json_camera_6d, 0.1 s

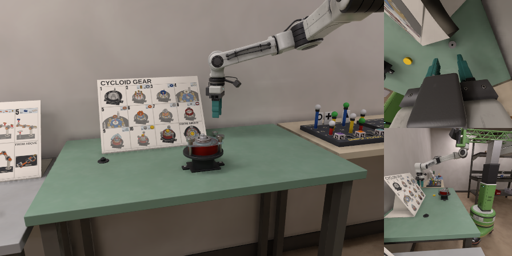R 107 -62 1225, 2 96 27, 27 -27 92, 44. Base. Camera 389, -1 -96 -28
{"arm": {"position": [0.107, -0.062, 1.225], "rotation": [-0.962, -0.060, 0.266, 0.272, -0.266, 0.925], "gripper": 0.044}, "base": [0.000, 0.000, 0.000]}

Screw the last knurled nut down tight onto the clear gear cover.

{"arm": {"position": [0.105, -0.045, 1.236], "rotation": [-0.995, -0.009, 0.103, 0.101, -0.280, 0.955], "gripper": 0.044}, "base": [0.000, 0.000, 0.000]}
